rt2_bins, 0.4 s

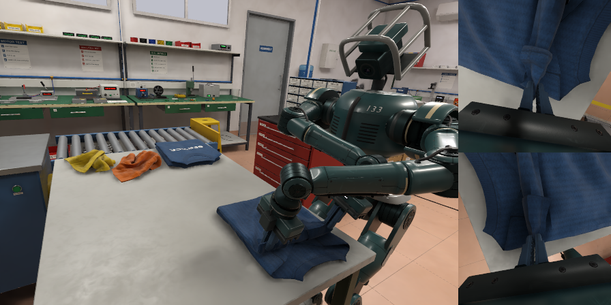R 354 145 853, 18 -27 -95, 1 -96 28, 5. L 579 134 853, 0 -28 -96, 0 96 -28, 8. Base. Camera 954 530 1274, -49 -81 -33, -86 50 6

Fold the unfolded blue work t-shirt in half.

0 128 127 130 141 128 128 208 129 127 130 140 129 128 213 128 128 128
